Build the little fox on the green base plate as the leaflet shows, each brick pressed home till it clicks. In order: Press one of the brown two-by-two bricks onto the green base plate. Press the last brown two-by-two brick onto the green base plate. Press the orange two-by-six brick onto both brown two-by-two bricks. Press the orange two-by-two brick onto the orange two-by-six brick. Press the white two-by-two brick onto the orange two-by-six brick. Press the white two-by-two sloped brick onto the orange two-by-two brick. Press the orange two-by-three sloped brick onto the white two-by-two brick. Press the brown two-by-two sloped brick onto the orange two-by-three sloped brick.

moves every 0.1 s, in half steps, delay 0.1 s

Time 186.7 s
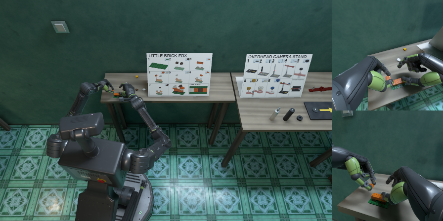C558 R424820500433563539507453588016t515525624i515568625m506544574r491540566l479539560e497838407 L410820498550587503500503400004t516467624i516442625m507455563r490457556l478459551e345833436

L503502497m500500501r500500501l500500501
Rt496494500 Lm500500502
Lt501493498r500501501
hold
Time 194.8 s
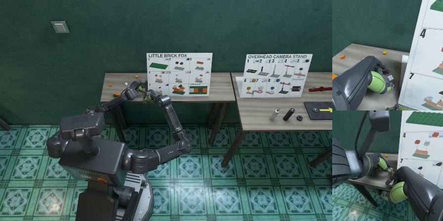C558 R465822481434575503504500600012t515528624i515565625m506543574r490540566l479539559e526823395 L461829508549581531554500416016t515475625i515431625m506457574r490460566l479461560e384818444

hold
L498502499
L498502499
hold
Lt499499499i500501500
Lt498499499
hold
Lt498500500
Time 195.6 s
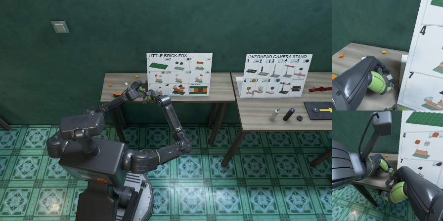C558 R465822481434575503504500600012t515528624i515565625m506543574r490540566l479539559e526823395 L461830508549581532554500416015t515474624i515431625m506457574r490460566l479461560e385819444

hold
Lt499497500i500505500
hold
Lt500496500i500505500
Li500506500
Lt499497500i500506500
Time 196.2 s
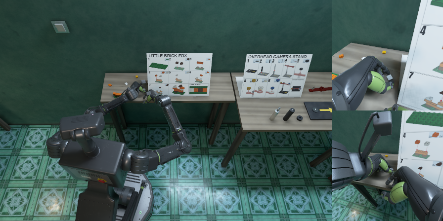C558 R465822481434575503504500600012t515528624i515565625m506543574r490540566l479539559e526823395 L461830509549581532554500416011t516472624i516435626m506457574r490460566l479461560e385819444

Lt499497500i500507499
Lt500497500i501507499
Lt500496500i501506500
Lt500497499i501505498m500500499l500500499
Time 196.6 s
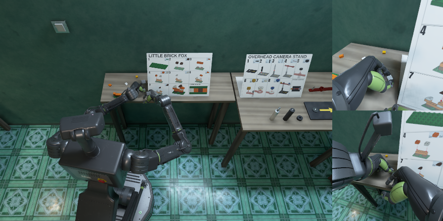C558 R465822481434575503504500600012t515528624i515565625m506543574r490540566l479539559e526823395 L461830508549581532554500416005t516469624i516441626m506457574r490460566l479461560e385819444

Lt500491497i501510496m500500497r500500497l500500497
Lt500487496i502514494l501500497
Li502513495m500500497r500500497
L493490499500506500500t500486496m500500497r500500497l501499498
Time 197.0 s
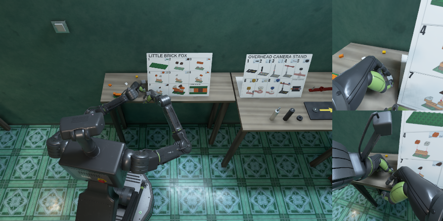C558 R465822481434575503504500600012t515528624i515565625m506543574r490540566l479539559e526823395 L461830508549581532554500416004t516469624i516443625m506457572r490460563l479461557e385819444

L484468497502516501500m500500497l501500498e465482520
R487498503 L460454495503524500500t502488497i502510497m500500497r500500497l500500498e433480528
R468496507 L425454487502528501500t503490497i502509497m500500497r500500497l500500498e407496521
R445496516500502500500 L400464482500528500500t503491498i501508498m500500497l500500498
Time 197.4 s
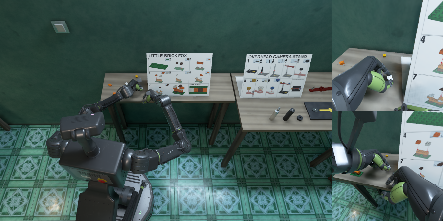C558 R464822482434575503504500600012t515528624i515565625m506543574r490540566l479539559e525823395 L456824508553581526543501410004t514468624i516443625m506456568r490460560l479461555e378816447

R423498524 L389476480500530500500t502493498i500507498m500500497r500499497l500499498
R409496531501502498500 L386482481502530501500t502492498i501508497m500500497l500499498
R402498533501502498500 L386486481502528501500t502490497i502510496
R404498532 L389486480501528498500t502488497i502511496m500499498r499499499l500499499
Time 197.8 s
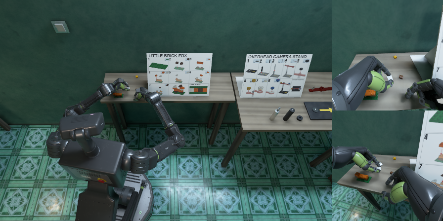C558 R447822488435576504505500600012t515528624i515565625m506543574r490540566l479539559e517824404 L433819503556581515523502403004t515469624i516443625m506456565r491459557l479459552e353820447

R409498528500502500500e441494550 L393486482501528498500t502487496i502512496
R418502523500504500500 L405488483502528501500t502486496r499499499l500499499
R435508516 L421492486502528501500t502489496i501511496r500499499
R453512510 L444500490500528500500t502493498i500506498
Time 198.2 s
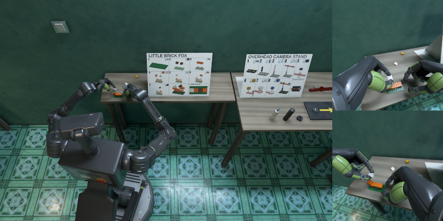C558 R429823494435576504507500600012t515528624i515565625m506543574r490540566l479539559e504824415 L411817499558581504503503400004t515468624i517443625m506455563r490458556l478458551e330820440

R468512504500502500500 L464508493500528500500t502495499i500505499r500499500l500500501
R482508500 L481510497500522500500m500500501r500500501
Li501506498
Lm500500502r500500501l501501501
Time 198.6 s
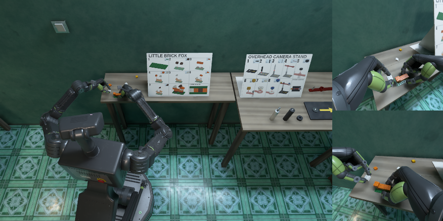C558 R422825495435576505508501600012t515528624i515565625m506543574r490540566l479539559e498825417 L404819498558581494485503401005t516469624i516442626m506455564r490458557l478458552e320819435

R503498497 L501498498500500500500
L501498498
hold
hold
hold
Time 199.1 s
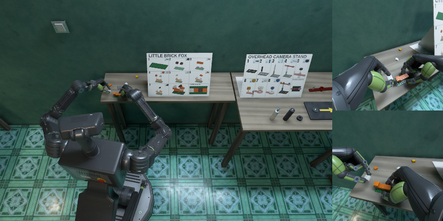C558 R422825495435576505508500600012t515528624i515565625m506543574r490540566l479539559e498825417 L404819498558581494485503401005t516469624i516442625m506455565r490457557l479459552e320819435

R504498498 L505496497
hold
hold
hold
R511500499500496500500
